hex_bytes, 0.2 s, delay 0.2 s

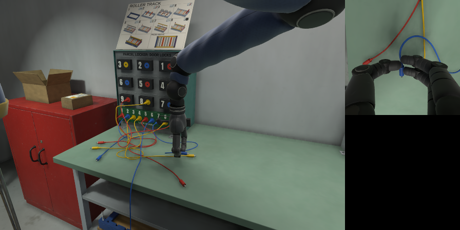R 30 404 732, 5 100 2, 18 -2 98, 0, tips 0 -14 159, 15 5 160, -15 12 161. Base. Camera 464, 0 31 95, 100 -1 0

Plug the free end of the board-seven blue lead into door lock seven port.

8F8A5A6AD6E688C47DFFF80081B7F38007F27F18007E57F3800800800
